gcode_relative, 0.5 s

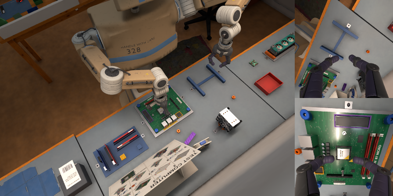R 362 -30 850, -1 1 -100, -98 -19 1, 42, tips 0 -31 130, 0 29 130. L 310 330 991, 0 0 -100, 71 71 0, 24, tips 0 21 146, 0 -20 146. Base. Camera 794 -205 1866, -46 11 -88, 39 92 -8

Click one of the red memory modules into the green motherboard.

T1 G91 G1 X-0.2 Y-0.1 Z29.1 A0.0 B0.0 C0.0 S42.2
